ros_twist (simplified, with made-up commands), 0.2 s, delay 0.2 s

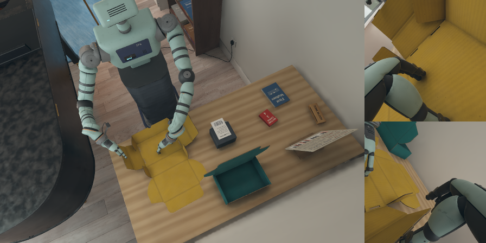R 580 -275 141, 33 13 -93, 81 46 36, 51, tips 14 -3 105, 13 84 105, 5 37 62. L 600 -48 14, 1 -2 -100, -23 97 -2, 80, tips 13 6 103, 17 -86 105, 4 -87 105. Base. Camera 1027 39 1250, -40 5 -92, 36 93 -11

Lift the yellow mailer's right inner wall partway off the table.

right_twist: {linear: {x: -0.003, y: -0.001, z: 0.007}, angular: {x: 0.00, y: 0.00, z: 0.00}}
right_gripper: {position: 0.056}
right_thumb: {thumb_x: 0.000, thumb_y: 0.000, thumb_z: 0.000}
right_index: {index_x: 0.000, index_y: 0.000, index_z: 0.000}
right_middle: {middle_x: 0.000, middle_y: 0.000, middle_z: 0.000}
left_twist: {linear: {x: 0.000, y: 0.000, z: 0.000}, angular: {x: 0.00, y: 0.00, z: 0.00}}
left_gripper: {position: 0.077}
left_thumb: {thumb_x: 0.000, thumb_y: 0.000, thumb_z: 0.000}
left_index: {index_x: 0.000, index_y: 0.000, index_z: 0.000}
left_middle: {middle_x: -0.008, middle_y: 0.002, middle_z: 0.000}
cmd_vel: {linear: {x: 0.000, y: 0.000}, angular: {z: 0.00}}
